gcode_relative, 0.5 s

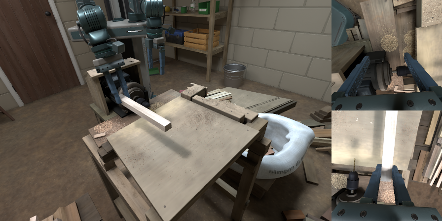R 875 260 878, 18 20 -96, 74 -67 0, 23. L 609 341 870, 0 -6 -100, 76 65 -4, 80. Camera 1367 460 1164, -82 -10 -57, -7 99 -8

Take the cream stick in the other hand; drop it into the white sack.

T1 G91 G1 X-65.1 Y-6.8 Z-0.2 A-0.3 B0.3 C17.5 S0.6
T2 G91 G1 X41.5 Y70.2 Z-0.7 A6.9 B1.4 C-12.1 S80.0
